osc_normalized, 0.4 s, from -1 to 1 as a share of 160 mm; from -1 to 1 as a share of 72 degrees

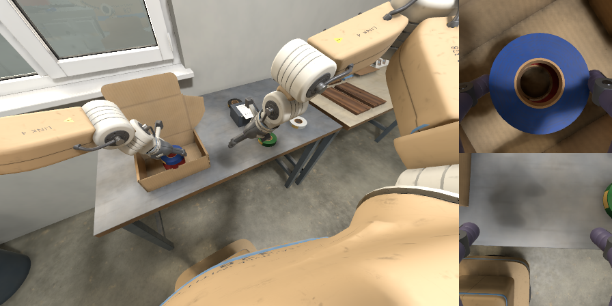R 408 -260 155, 50 0 -87, 0 -100 0, 103, tips 0 -60 146, 0 59 147. L 544 -4 70, 44 -24 -87, -48 -88 0, 81, tips 0 53 146, 0 -45 145. Base. Head -27 50. Camera 97 -36 536, 57 -29 -77, -45 -89 0

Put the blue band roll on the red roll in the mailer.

[-0.002, -0.001, 0.001, 0.000, 0.000, 0.000, -0.63, 0.000, 0.000, 0.000, 0.000, 0.000, 0.000, 0.006, 0.000, -0.140, 0.000, 0.000, 0.000, -0.08, 0.000, 0.085, 0.000, 0.000, -0.123, 0.018, 0.000, 0.000, 0.000, 0.000, 0.000]
